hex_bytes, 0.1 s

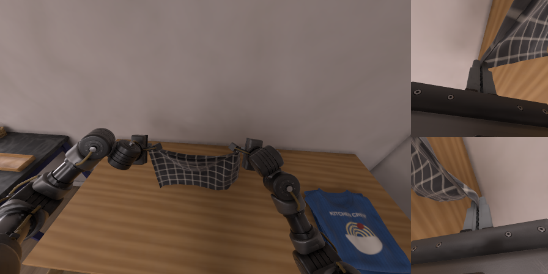R 163 484 467, -6 60 80, 16 -78 60, 2. L -254 498 504, 1 60 80, -5 80 -60, 2. Base. Head 7 41. Camera 1648, 0 66 75, 100 0 0

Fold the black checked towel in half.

800800800800800800FFF800800800800800800FFE800800800800800
